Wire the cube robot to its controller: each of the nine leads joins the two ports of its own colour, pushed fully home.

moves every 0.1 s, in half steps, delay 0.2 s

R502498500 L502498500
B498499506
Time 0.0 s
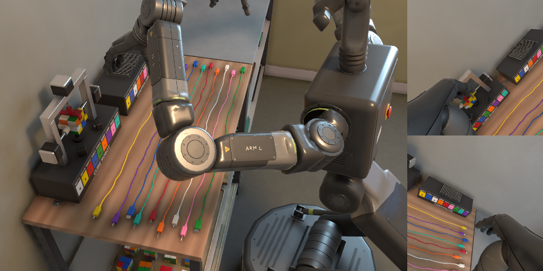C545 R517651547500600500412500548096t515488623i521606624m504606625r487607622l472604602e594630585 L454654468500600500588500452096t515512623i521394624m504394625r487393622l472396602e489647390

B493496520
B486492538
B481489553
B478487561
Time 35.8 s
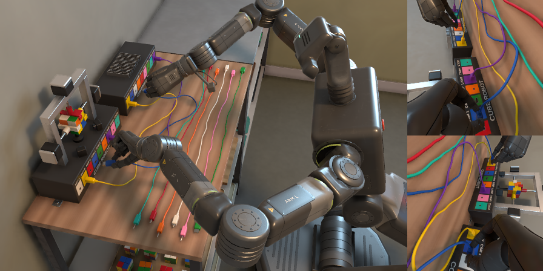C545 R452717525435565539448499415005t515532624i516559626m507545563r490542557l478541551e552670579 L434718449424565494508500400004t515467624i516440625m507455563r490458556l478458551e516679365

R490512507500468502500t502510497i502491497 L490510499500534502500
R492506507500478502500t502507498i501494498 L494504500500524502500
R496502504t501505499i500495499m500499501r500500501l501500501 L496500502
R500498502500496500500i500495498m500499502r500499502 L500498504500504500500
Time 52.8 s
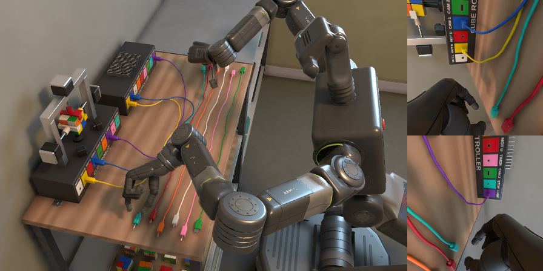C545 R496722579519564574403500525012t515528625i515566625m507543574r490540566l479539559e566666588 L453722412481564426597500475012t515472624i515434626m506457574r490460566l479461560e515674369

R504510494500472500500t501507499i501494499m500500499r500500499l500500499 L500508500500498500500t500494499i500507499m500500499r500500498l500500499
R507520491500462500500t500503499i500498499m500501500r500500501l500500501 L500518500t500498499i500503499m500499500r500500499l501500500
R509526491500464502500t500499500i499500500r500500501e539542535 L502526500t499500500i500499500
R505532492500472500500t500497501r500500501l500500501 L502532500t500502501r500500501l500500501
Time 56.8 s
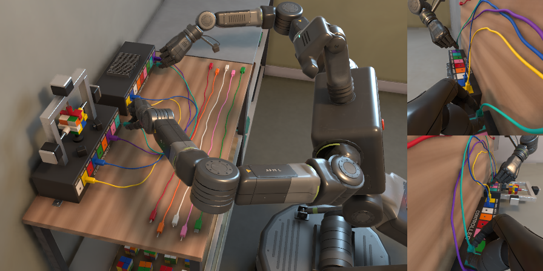C545 R459722574425564516477498403001t515536624i516559625m507545563r490542556l478542550e575689599 L439722493426564519476502403001t515465624i517442626m507455563r490457556l478458551e504675393

hold
R502496496 L504498496
hold
hold
R502496496
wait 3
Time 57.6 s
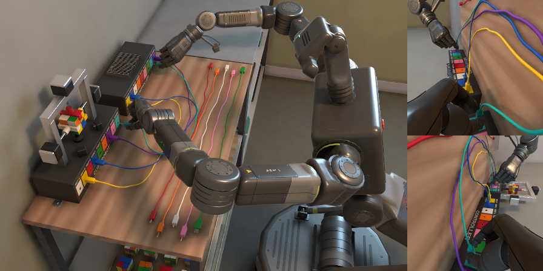C545 R459722574425564517477498403001t515536624i516559625m507545563r490542556l478542550e575689599 L439722492426564519476502403001t515465624i517442626m507455563r490457556l478458551e504675392

R498496500500502498500 L500496498502498502500
R494496502500506498500 L496494500
R492496503 L494494500
R492496501 L492496501
R492496501 L492498501
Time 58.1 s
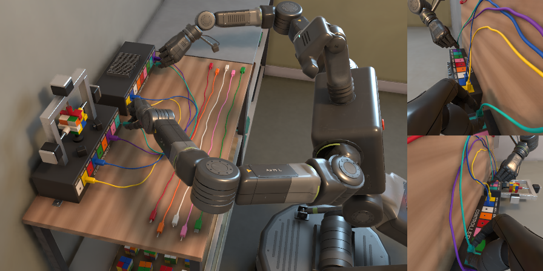C545 R458722574426565518474498403001t515536624i516559625m507545563r490542556l478542550e574689598 L439722493425564519477502403001t515465624i517442626m507455563r490457556l478458551e504674392

R492496501 L492498501
hold
R498496498
hold
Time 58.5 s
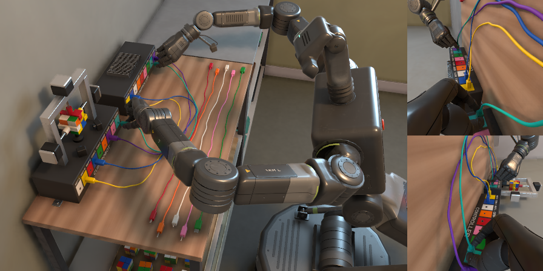C545 R456722575426565518474498403001t515536624i516559625m507545563r490542556l478542550e573689598 L437722493425564519477502403001t516465624i517442626m507455563r490457556l478458551e503676393

hold
R494500500t502520492i503481492m500499501r500500501l500499501 L494500498t504480493i503520492m500501501r500500501l501500501
R488500503t504531485i506470485e485500493 L488500499t505469485i505531484
R484500505t505534482i507467482e481500491 L480502500t506465483i506534481
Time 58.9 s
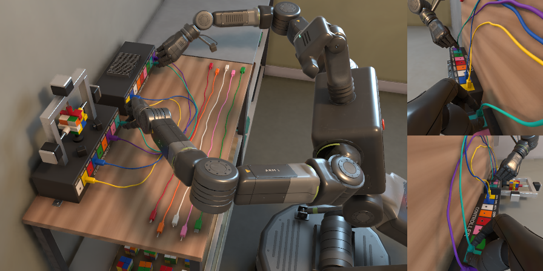C545 R456722575426565518474498403001t515536624i516559625m507545563r490542556l478542551e573689598 L437722493425564519477502403001t516465624i517442626m507455563r490457556l478458551e503676393

R483500507m500500499r500501499l501500500e481502491 L478502498
R483502509t504533483e481504491 L478502496m500499499r500500499
R483502511 L475500494
R487502509 L475502494t504466483l500500499
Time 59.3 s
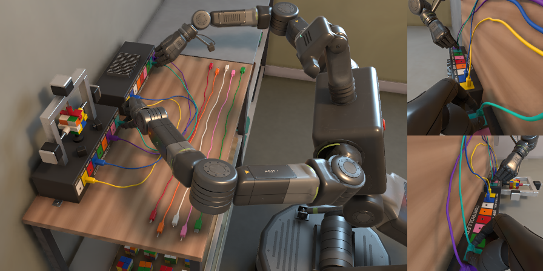C545 R454722576426565518474498403000t516538624i516559625m507545564r490543557l478541551e570689596 L435722493426564519477502403000t517464624i516443625m507456564r490457557l478458551e502678395

hold
L483502493
hold
hold
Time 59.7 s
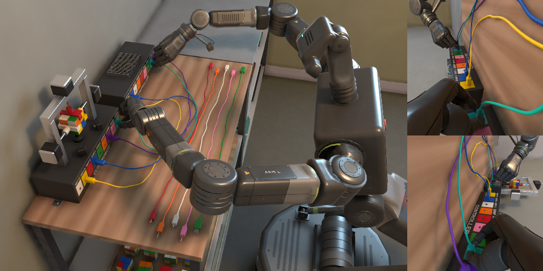C545 R453722576426565517475497403000t516538624i516559625m507545563r490543556l478541551e569689596 L434722494426564520476503403000t517463624i516442625m507455563r490457556l478458551e501680396

L479502494t504465482i508536480
Rt503532484l500501500 L477502492
L477502492500496502500t503464481i508536479
L477502492
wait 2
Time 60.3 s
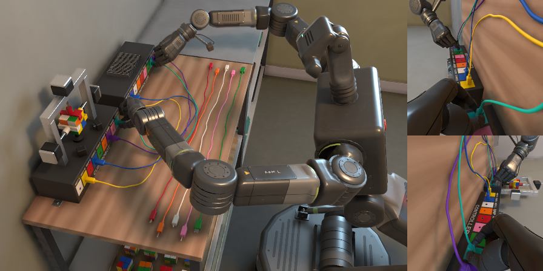C545 R453722576426565517475498403000t516538624i516559625m507545563r490543556l478542551e569689596 L433722494426564520477503403000t518463624i516442626m507455563r490457556l478458551e501680396

L475502490t502464480i508539477
L471502488
hold
hold
Li508541475
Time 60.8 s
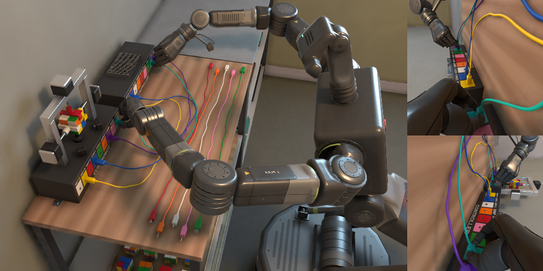C545 R453722576426565517475498403000t516538624i516559625m507545563r490543556l478542551e568689596 L433721493426564520476503403000t520461623i516440626m507455563r490457556l478458551e501680396

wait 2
R485502513t503535481i508463478 L471504490
R483502515t502528487i506470485 L469504488t500473487i505533484
R492500507t500510497i501489497 L485500493t500491497i502512497
R504498498t500499500i500501500 L504498498t500501500i500501500
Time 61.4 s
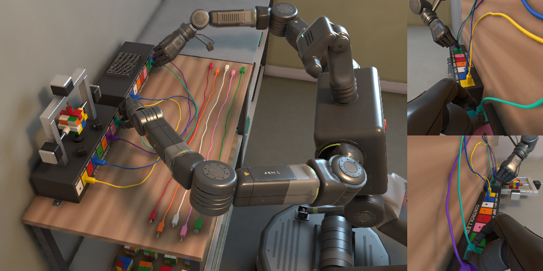C545 R453722576426565517475497403000t516538623i516559625m507545563r490543556l478542551e568689596 L432721493426564520476503403000t520460622i516439626m507455563r490457556l478458551e501681396

R504498496t500498500 L508500499t499502500i499500499
R504496496500504500500t500501500i500499500 L508498499500496500500t499500500i499502499
R508484493500508500500t500501500i500499500 L508488497500490500500t499500500i500501500e507466510
R514472493500518500500t500498500i500503500 L514474497500482500500t500503500i500498500
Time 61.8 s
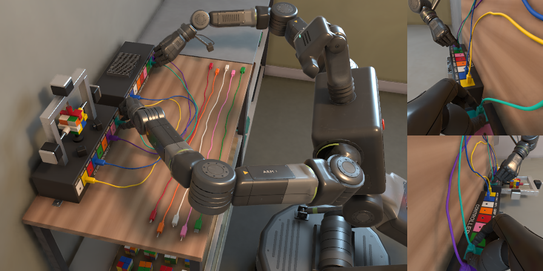C545 R453722576426565518474498403002t516535624i516561625m507545563r490543556l478542551e570689596 L433722493425563519478502403001t520462623i516437626m507455563r490457556l478458551e502679395

R519462490502526500500t500493499i500506499m500500503r500498503l501498502 L522466494500474500500t498508500i500496499m500502503r500500503l500501503e513448513
R523462488502534500500t499492499i499507499m500499504r500499503l500499503e522436496 L527464492500466498500t496510501i499496499m500501503r500501504e509470507
R529464488502538500500t499494500i499503500m499499508r500498506l501498506e525424490 L529468480500460498500t496507501i499498499m500501508r500502507l501502506
R539464487500540500500t499498501m499499507l500499504 L532466467500458500500i499500500m500501507l500501504
